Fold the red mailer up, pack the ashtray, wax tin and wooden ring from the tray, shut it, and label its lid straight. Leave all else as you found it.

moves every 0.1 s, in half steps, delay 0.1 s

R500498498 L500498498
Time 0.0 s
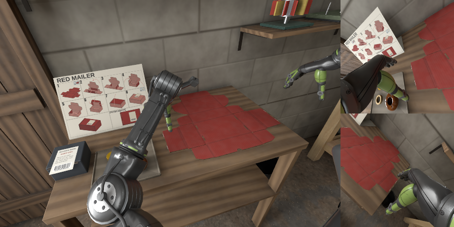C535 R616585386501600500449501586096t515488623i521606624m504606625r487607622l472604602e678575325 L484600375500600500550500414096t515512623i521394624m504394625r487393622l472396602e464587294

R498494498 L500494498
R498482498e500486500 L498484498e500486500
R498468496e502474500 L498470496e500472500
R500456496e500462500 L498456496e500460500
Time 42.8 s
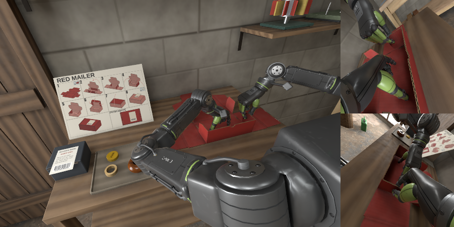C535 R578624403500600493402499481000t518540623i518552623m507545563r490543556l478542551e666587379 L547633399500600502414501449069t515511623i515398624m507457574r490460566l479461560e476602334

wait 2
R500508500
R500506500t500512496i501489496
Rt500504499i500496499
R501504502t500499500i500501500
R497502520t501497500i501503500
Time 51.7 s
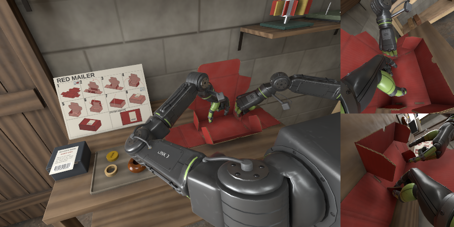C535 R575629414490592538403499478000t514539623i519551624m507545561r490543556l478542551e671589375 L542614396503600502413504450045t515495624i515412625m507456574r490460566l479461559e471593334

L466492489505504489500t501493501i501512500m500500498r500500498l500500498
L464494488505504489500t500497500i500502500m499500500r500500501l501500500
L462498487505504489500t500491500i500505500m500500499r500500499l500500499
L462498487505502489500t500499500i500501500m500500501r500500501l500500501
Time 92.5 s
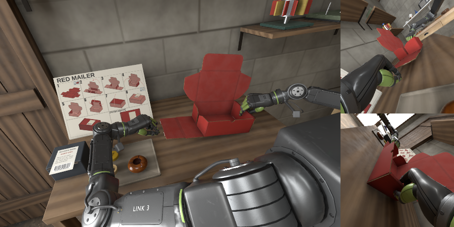C535 R577625409456584531410457488000t512538622i517555624m507547562r490543556l478542551e683599361 L474622385553579532432562460000t514458624i517449626m506457571r490460563l479461557e455604294

R499526502497500497500 L503500503501500498500t501497499i500503499m500500497r500500497
L514502502505500489500m500500497r500500497l500500498
L529506502510498480500t500497498i500503499m500499498r500499498
L538504504509498484500i500501499m500500501r500499500l500500501
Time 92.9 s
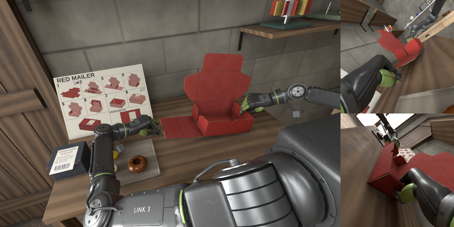C535 R577625409456584531410457489000t512538622i517555624m507547562r490543556l478542551e683599361 L478622385558573535437568462000t514460625i517449625m506456567r490460560l479460554e456607293

L539498509t500497499i501500500m500500503r500500502
R498526501498498491500 L525492509501500498500t501495499i501501500r500500503l500501502
R494526500500498485500 L509492505501500496500t500496499i500499500m500500502l500501502
R490526499501498482500 L505492504503500497500m500500502r500500502
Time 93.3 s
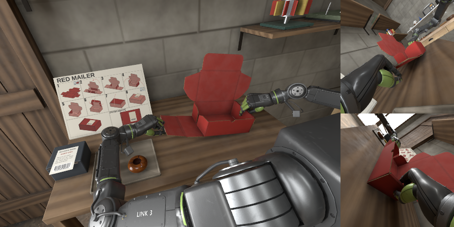C535 R576625409460586532409461488000t512538622i517555624m507547562r490543556l478542551e682598362 L483621386561570537440571464000t514460625i518449626m506456570r490459562l479461556e457609292

R488526499501500480500 L509494505503500497500t500495498i500502499m500500501
R488526499502500478500 L513494506502500494500t501497498i500499500m500500501
R487526501502498478500 L515494506502500494500t501501499i500494501m500500502r500500502l500500502
R491526502500498484500 L519482507501502498500t501507500i499486502m500500503e498494501
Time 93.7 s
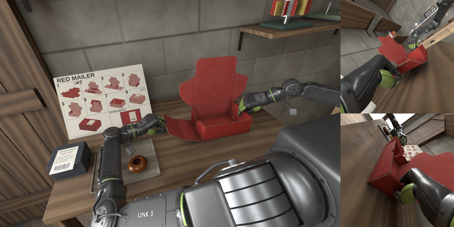C535 R574625409471589535404475487000t512538623i517555624m507547561r490543556l478542551e678596367 L486619387564567538443574465000t514462624i518450625m506457572r490460564l478461558e458610292

R496526501501500490500 L525470509500504500500t500504500i499489501r500500502e494488507
R498526501 L528466510500506500500t500508500i498482500
L530472510500506500500t500503500i498488498
R499526502497498497500 L532474511500506500500t500507500i497484497
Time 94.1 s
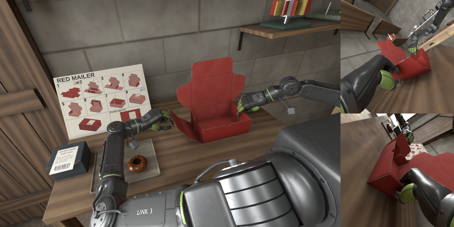C535 R574625409474590536403478487000t512538623i517555624m507546561r490543556l478542551e677596368 L492613388565567536441574467008t514469624i516436625m506456574r490460566l478461559e457609295

L534478511500508500500t500506500i497487497
L536482514500508500500t500506500i497488498
L538486514500508500500t500507500i498489499
L538490513500508500500i499493500
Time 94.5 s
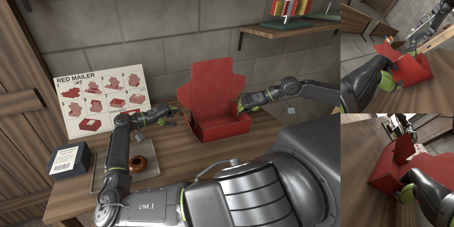C535 R574625409474590535403478486000t512538623i517555624m507546561r490543556l478542551e677596368 L499609390567567532439574471021t514476624i514422623m506456574r490460566l478461559e459609299

L538494513500508500500t500506500i499494500
L539498515500508500500i500497501
L538500514500508500500t501506500i501496501e508502523
Re498502501 L538504513500508500500i501498501e509502521
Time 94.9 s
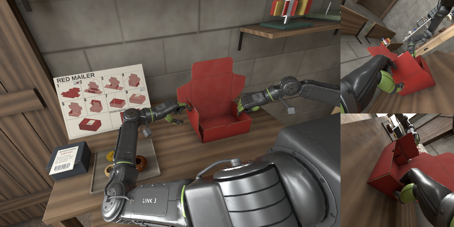C535 R574625409474590535403478486000t512538623i517555624m507546561r490543556l478542551e677596368 L508608393569567528438574475030t514482624i513417623m506456574r490460566l478461559e461610305

L536508512500506500500i501500501e513506520
L532508511i501501501e512508516
L526506509i501503501e508506508
L525506507i501503501e506506508
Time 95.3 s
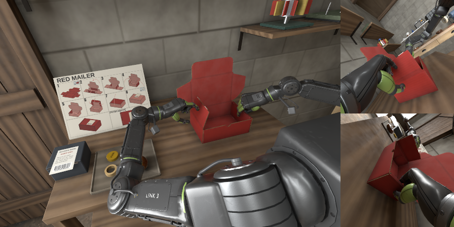C535 R574625409474590535403478486000t512538623i517555624m507546561r490543556l478542551e677595368 L515609395569567526437574477033t515485624i514418624m506456574r490460566l478461559e463611308

L523508506i501503501
L523510506499502502500i501502501
L523512506497502503500i501501501
L521512508495500509500
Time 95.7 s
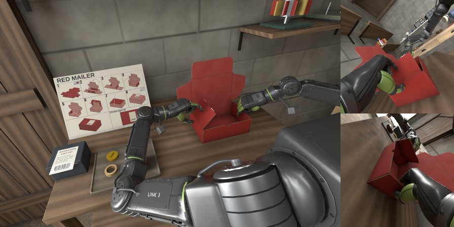C535 R574625409474590535403478486000t512538623i517555624m507546561r490543556l478542551e677595368 L520611396569568525436573477031t515485624i515422625m506456574r490460566l478461559e465612309

L519512507493500517500t500499500i501501500
L515510506491500525500t499500500i500499500
L513510504490500530500t500499500i499500500
L513510506489500534500
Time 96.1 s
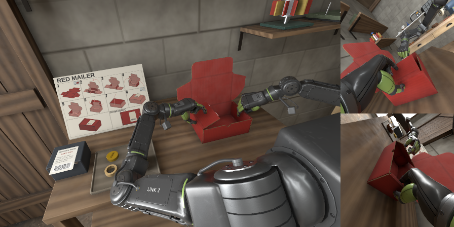C535 R574625409474590535403478486000t512538623i517555624m507546561r490543556l478542551e677595368 L523613396557580521425560472031t515485624i515422626m506456574r490460566l478461559e463608313

L511510505487500538500i500501500
L509510505486500538500t501493500i501507499m500500499r500500499
L509512505486500538500t501492500i501508499m500500497r500500498l501500498
L507514504486500538500r500500497e503460536
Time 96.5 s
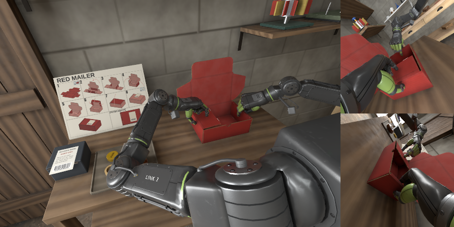C535 R574625409474590535403478486000t512538623i517555624m507546561r490543556l478542551e677595368 L524616397532594512412534468028t515483624i515425625m506456573r490460565l478461559e462600319

L507514504486500538500t501493499m500500497e506460537
L505514504487500538500i500505499e510464538
L503512503487502538500t501491499i501507499l500499499
L503512505486502538500t501490499i501508499m500500499r500499499
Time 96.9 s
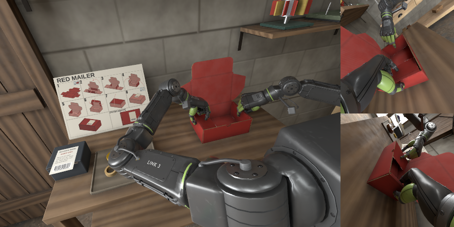C535 R574625409474590536403478486000t512538623i517555624m507546561r490543556l478542551e677595368 L524618397505600502406505466023t515480624i515428625m506456570r490460563l479461557e464592328

L501514504486500536500t500494500i500505500
L499514502487500534500
L498512501490500530500t500495499m500500501
L498508501493500519500t500493499i500505499
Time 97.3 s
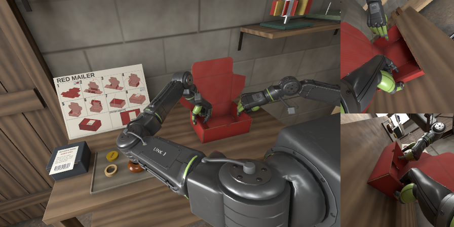C535 R574625409474590535404478486000t512538623i517555624m507546561r490543556l478542551e677595368 L523620397480598493408479466018t515477624i515431625m506457570r491459562l479460556e469586336

Lr499500501
Lt500494499i501505499
Lt500492499i501507499
L498502501t500491499i501508499m500500499r500500499
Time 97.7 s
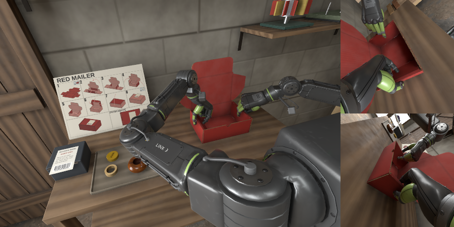C535 R574625409474590535404478486000t512538623i517555624m507546561r490543556l478542551e677595368 L523621397477597491409475466016t515476624i515432625m506457570r490459563l479460556e470585337

Lt500490498i501509498l500500499
L495502503499500504500t500488498i501510498
L493500502498500506500t501487497i502511497m500500499r500500499
L493500502t500487497i501511497
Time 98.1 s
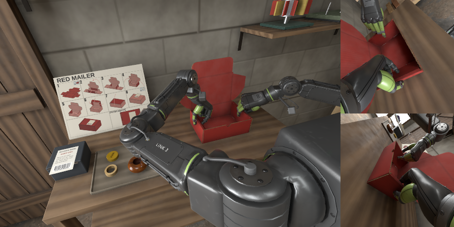C535 R574625409474590535404478486000t512538623i517555624m507546561r490543556l478542551e677595368 L522621397475596491410473467011t516472624i516436624m506457569r490459562l478460556e470585337

L496500501499500498500t500486496i501512497r500500499
L496500501504500485500t500486496i501512497m500499499l501500499
L492498500510500472500t500485496i501512497
L490498499512500464500t501483495i502512496r500499499
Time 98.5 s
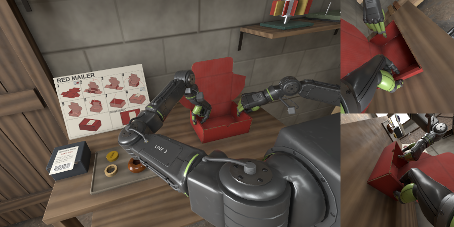C535 R574625409474590535404478486000t512538623i517555624m507546561r490543556l478542551e677595368 L522620397484599494408483466006t516470623i516440624m506456568r490459561l479460555e468587333

L490500499512500464500t501482495i502513496m500500499l500500499
L490500499514500464500t501482494i503515495r500499499
L490500499514500464500t501482494i503516494m500500499r500500499
R499526502 L490500499512500464500t501481494i503519493r500500499
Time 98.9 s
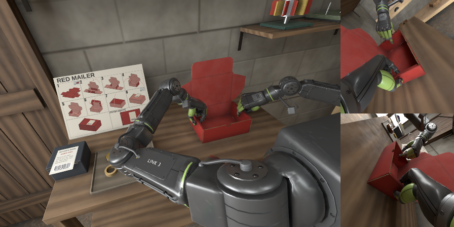C535 R574625409474590535403478486000t512538623i517555624m507546561r490543556l478542551e677595368 L520620396510599504407511466003t516466623i517440624m506456567r490458560l478460554e463594324

L490500499513500462500t501481493i503521491m500500499r500500499l500499499
L492502498513500462500t501480493i503522491e492530462
L494502498511500466500t501480492i502524489m500500499r500499499
L498504499507500481500t501478491i497525488
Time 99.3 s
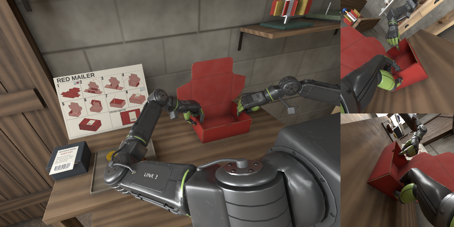C535 R574625409474590535403478486000t512538623i517555624m507546561r490543556l478542551e677595368 L520619396535593513413538468001t517465623i527442625m506456566r490458559l478459553e461600316

L500504500502502492500t502476490i494525487m500500499r500500499
hold
Lt510475490i505527487m500499499r500500499l500500499
Rt506528487i505474486 L500504506501498502500t510474489m500499499
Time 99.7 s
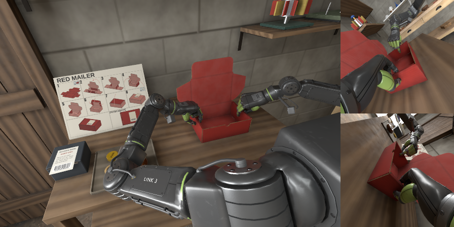C535 R574625409474590535403478486000t512538623i517555624m507546562r490543556l478542551e677595368 L520619396538591514414541469001t511464622i516441624m506456565r490458558l478459553e461601315

Rt506524489i504477488 L503510505507496512500t510476490i505524489m500499498r499499498l500499498
Rt505521491i503480490 L505518504513492520500t510479492i504521491
Rt505519492i503482491 L508524502518490526500t510481493i504519492
Rt505518493i502483492 L508530502520490526500t509482494i503518493
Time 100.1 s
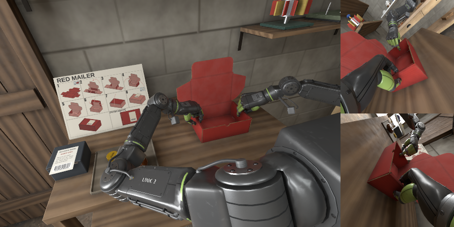C535 R574625409474590536403478486000t513537623i519555624m507546562r490543556l478542551e677595368 L520620396525594524411532468002t513465623i517441625m507455563r489457556l478458551e459600313

Rt504517494i500484493 L506536500520492526500t505483494
Rt504516494i500485493 L507542498518494524500t503484494i500517493
Ri499486494 L504544501516494519500t504484495
Rt505516495 L503544503511496513500i503517494
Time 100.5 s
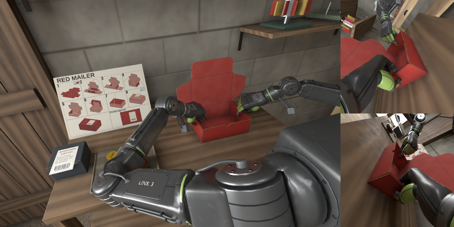C535 R574625409474590536404478486000t512537623i517555624m507546562r490543556l478542551e677595368 L520622396509591540409523467003t511466623i516439625m507455563r489457556l478458551e457599309

R499530502t505515495i502486494 L501542502504498507500t505484496
R499536502 L499542502t506484495
R499538502i502487494 L498538501
R499540502 L498540501
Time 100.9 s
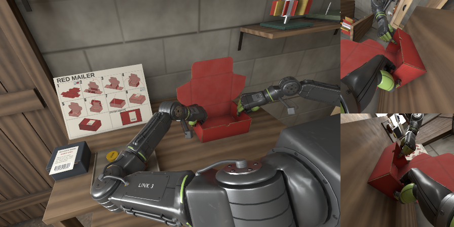C535 R574625409474590536404477486000t512537623i517555624m507547561r490543556l478542551e677595368 L521623396506590544408522467005t510467623i515439625m507454562r489457556l478458551e457600308

hold
Ri502487495
hold
hold
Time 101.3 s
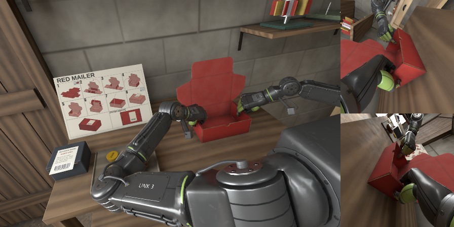C535 R574625409474590536404477486000t512537623i517555624m507547561r490543556l478542551e677595368 L521623396506590544408522467006t510467623i516439625m506454562r489457556l478458551e457600308

R499540502
L497536503489502501500t506485496i502515495
L498528506478502504500t506487497i502514496
L498518508469504508500t506488497i502513496
